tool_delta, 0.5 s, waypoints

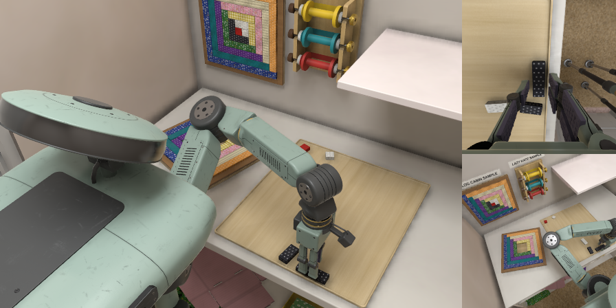R 138 887 681, 0 100 1, -57 1 -82, 35. Base. Camera 939, -4 63 78, 100 6 0

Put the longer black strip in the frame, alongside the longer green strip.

R501499521500501500500 B500500500
